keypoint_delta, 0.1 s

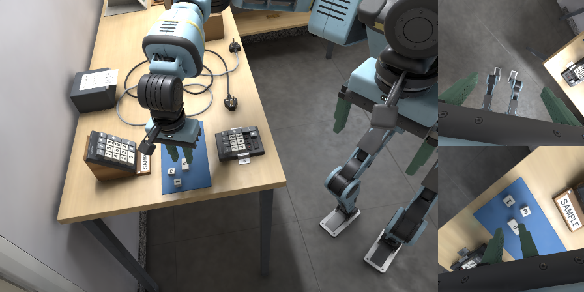R -152 603 471, 1 100 0, -96 1 26, 26. L 198 392 309, 0 100 0, -68 0 73, 110. Base. Camera 663, -8 77 64, 99 10 0

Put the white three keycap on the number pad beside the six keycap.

R472511495499500509496500490 L500500500 B500500500
